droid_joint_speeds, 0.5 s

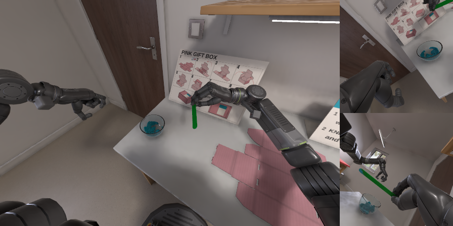R joints 70 18 -49 70 141 -70 -75, 513 59 966, -23 81 -54, -14 53 84, 0, tips 16 40 123, 22 51 125, 7 50 125, -10 43 56, -22 42 51. L joints 133 108 -99 124 93 -73 3, 368 433 953, 8 -2 -100, -96 26 -9, 22, tips 16 -21 107, 16 -73 108, 6 -44 74, -10 -40 66, -22 -39 59. Torso joints 188. Base. Head 18 37. Camera 153 33 1271, 65 24 -72, 31 -95 -4

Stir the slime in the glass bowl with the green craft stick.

[0.01, -0.01, -0.01, 0.00, -0.01, 0.01, 0.00, 1.00, -0.003, 0.000, 0.000, 0.000, 0.000, 0.000, 0.000, -0.001, -0.002, 0.000, 0.000, 0.000, 0.000, 0.000, 0.000, 0.00, 0.01, -0.01, -0.02, 0.01, 0.01, -0.03, 0.77, 0.000, 0.000, 0.000, 0.000, 0.000, 0.000, 0.000, 0.000, 0.000, 0.000, 0.000, 0.000, 0.000, 0.000, 0.000, 0.000, 0.000, -0.002, -0.001, 0.00, 0.00]
